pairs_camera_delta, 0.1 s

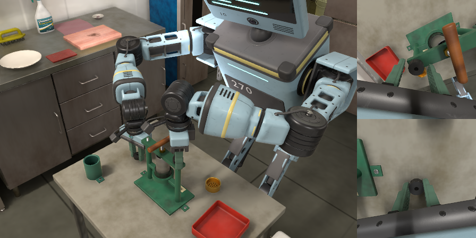R -150 134 1223, -1 80 61, -82 -35 45, 28. L -1 113 957, 0 80 60, -9 -59 80, 47. Base. Camera 857, 0 -80 -60

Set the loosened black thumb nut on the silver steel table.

R: position x=+0 y=+3 z=+3 grip=+16 | L: position x=+0 y=-1 z=-1 grip=-40 | base forward=+0 left=+0 turn_left=+0.0
